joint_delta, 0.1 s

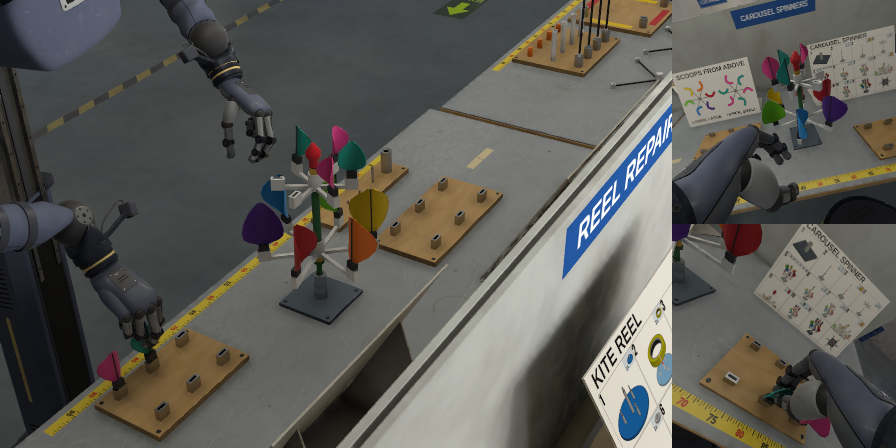R joints -14 37 -61 106 -35 -66 98, 237 -173 82, 0 0 -100, 96 -27 0, 0, tips 15 42 124, 24 52 125, 6 53 125, -10 40 61, -21 40 55. L joints -44 54 -13 125 17 -21 50, 257 218 209, -4 -42 -91, -100 9 0, 33, tips 15 -23 125, 23 -70 125, 6 -71 125, -10 -41 66, -22 -39 60. Torso joints 904. Base. Camera 983 -1290 1139, -29 78 -55, 95 31 -5

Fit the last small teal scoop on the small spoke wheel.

R494511505537508480483500t502517493i498492497m499493497r500500497l500500498 Lt500500500m500500501r500500500l500500500 B500500500
